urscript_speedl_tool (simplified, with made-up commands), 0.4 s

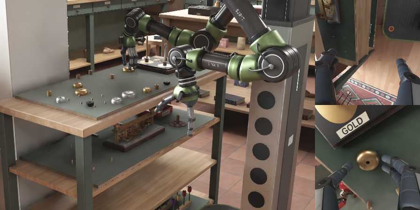R -124 520 2194, 1 100 -1, 48 -1 -88, 63, tips 0 -41 145, 12 39 147, -12 39 146. L 75 573 1581, -31 92 23, 74 39 -55, 126, tips 0 75 145, 12 -74 147, -12 -74 147. Base. Camera 565, 1 31 95, 100 -3 0

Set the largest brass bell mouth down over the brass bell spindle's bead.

right: speedl(in_tool([-0.001, 0.000, 0.021, 0.00, 0.00, 0.00]), a=5)
right: rq_move(126)
right: set_thumb([0.000, 0.000, 0.000])
right: set_index([0.000, 0.000, 0.000])
right: set_middle([0.000, 0.000, 0.000])
left: speedl(in_tool([0.000, 0.000, 0.000, 0.00, 0.00, 0.00]), a=5)
left: rq_move(0)
left: set_thumb([0.000, 0.000, 0.000])
left: set_index([0.000, 0.000, 0.000])
left: set_middle([0.000, 0.000, 0.000])
set_base([0.000, 0.000, 0.000])
